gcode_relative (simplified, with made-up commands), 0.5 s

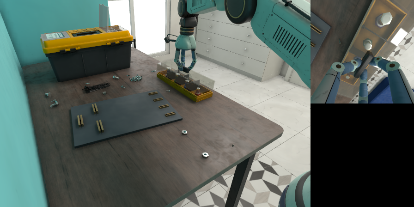R 441 -487 94, 2 5 -100, -58 -81 -5, 20, tips 0 -10 147, 17 14 147, -17 14 147. Base. Camera 210 374 453, 34 -78 -53, -92 -39 -1

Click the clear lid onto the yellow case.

G91 G1 X-0.8 Y4.8 Z-5.5 A-0.8 B0.0 C0.0 S5.0
